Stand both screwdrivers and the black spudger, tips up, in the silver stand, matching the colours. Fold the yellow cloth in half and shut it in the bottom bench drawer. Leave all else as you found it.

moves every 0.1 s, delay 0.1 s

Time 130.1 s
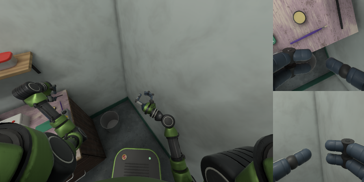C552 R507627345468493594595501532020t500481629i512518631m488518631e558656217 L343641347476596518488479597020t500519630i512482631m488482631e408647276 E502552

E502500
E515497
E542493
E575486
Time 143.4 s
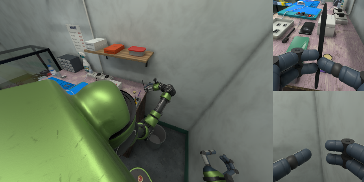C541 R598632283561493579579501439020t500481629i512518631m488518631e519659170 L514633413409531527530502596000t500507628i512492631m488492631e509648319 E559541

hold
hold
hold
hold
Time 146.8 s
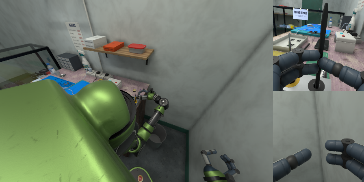C541 R598631283561493579579501439020t500481629i512518631m488518631e519660171 L499637396403501524524500597000t500509629i512493630m488494630e495659302 E559541

L499507500
L500507499
L500507499
L500507499
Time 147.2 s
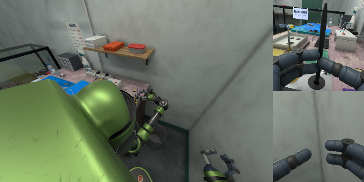C541 R598631283561493579579501439020t500481629i512518631m488518631e519660171 L499639396403501524524500597000t500508629i512493631m488493631e495660301 E559541

L500507499
L499507499
L499505499
L499503499
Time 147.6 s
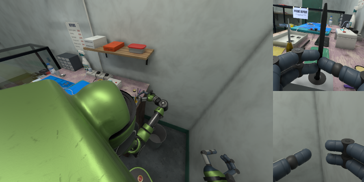C541 R598631283561493579579501439020t500481629i512518631m488518631e519660171 L499642396403501524524500597000t500508629i512493631m488493631e495660301 E559541

hold
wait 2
R500498499 Lt500497498
R500497499500500499500 Lt500499499i500501499m500501499
R500496499500500498500 Lt500501500i500499500m500499500
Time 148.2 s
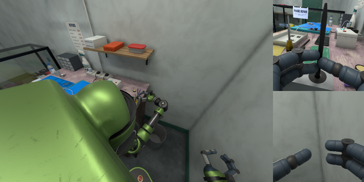C541 R598630283561493579579501439020t500481629i512518631m488518631e519660171 L499643396403501524524500597000t500508629i512493631m488493631e494660301 E559541

R500496499500500497500 L502499499t500502500i500498500m500498500
R501495499501501497500 L511496497t500504500i500496500m500496500
R501495499501501497500 L521493494t500510500i500490500m500490500
R501494499501501496500 L527488491499502502500
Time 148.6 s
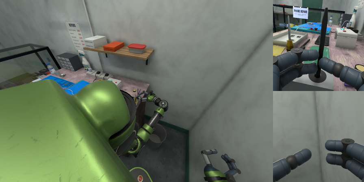C541 R598629283561492579579499439020t500481629i512518631m488518631e519660171 L500642395403501524524500597002t500510629i512491630m488491631e495660301 E559541

R501494499500500496500 L528485489497505504500m500493500
R501493499500500495500 L527488486494509509500
R501492498500501495500 L526494483492512512500
R501492499501501495500 L525501479490515515500
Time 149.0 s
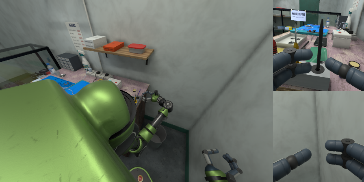C541 R599627283561489578579496438020t500481629i512518631m488518631e520660171 L509639393404498528528503596019t500518629i512483631m488483631e498659301 E559541

R501492499501501494500 L525505477490516516500
R500493500501501494500 L525509475490516517500
R500493499500501494500 L526512475490516517500
R500494500500501494500 L526514474490516517500
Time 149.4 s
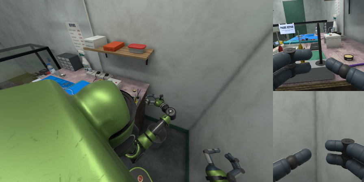C541 R599625283561484578577491437020t500481629i512518631m488518631e520660172 L518639386412486545542520588020t500519629i512482631m488482631e493661293 E559541

R500493500500501494500 L526514473490516517500
R500493500501501495500 L526515472491516516500
R500493500501501495500 L526516472491516516500
R500494500501501495500 L526517471491517516500
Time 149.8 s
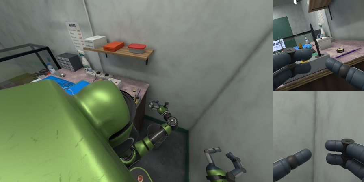C541 R599623284561480577576486436020t500481629i512518631m488518631e521660172 L527644378425477562552539576020t500519629i512482631m488482631e486663286 E559541

R500494500501501494500 L526518471491517517500
R500494500500501494500 L525518470491517517500
R499494500500501494500 L525519470491517517500
R499494500500501494500 L525519470491517517500
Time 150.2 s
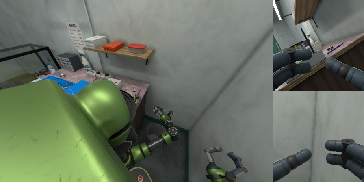C541 R600621284560476576574482435020t500481629i512518631m488518631e521661173 L536650369444472578556556561020t500519629i512482631m488482631e478663282 E559541

R499495501501501495500 L524518471492516516500
R500496500501501496500 L517513479494511511500
L509507488497506506500
hold
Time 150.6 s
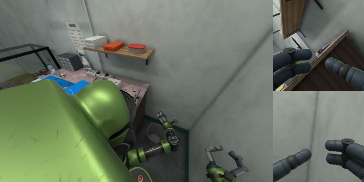C541 R600619284560472575572478434020t500481629i512518631m488518631e522661173 L544656361464472589554571545020t500519629i512482631m488482631e472663280 E559541

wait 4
R499499500
hold
R498499501
hold
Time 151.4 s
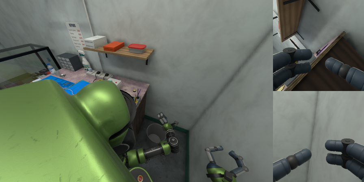C541 R600619284560471575572478434020t500481629i512518631m488518631e522661173 L545656360466472590554572543020t500519629i512482631m488482631e472663280 E559541

hold
R499500499
hold
L501501498499501501500
R499498500500500498500 L508506490497505505500
R499496500500501496500 L516513480495511510500
